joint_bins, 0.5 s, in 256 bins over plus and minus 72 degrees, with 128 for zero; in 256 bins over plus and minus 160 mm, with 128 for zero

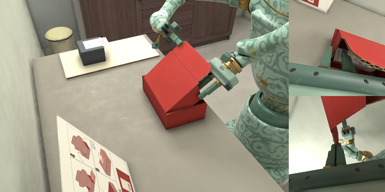R joints 99 57 -93 102 -11 53 13, 536 -99 198, 0 100 1, -64 1 -77, 1. L joints 144 20 -132 132 -160 82 109, 560 108 124, 81 0 -59, 6 -100 7, 24. Torso joints 172. Base. Camera 952 689 703, -24 -72 -66, -94 34 -3

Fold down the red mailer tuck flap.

128 128 128 128 128 128 128 1 139 161 126 135 152 104 102 57 127 128 128 128
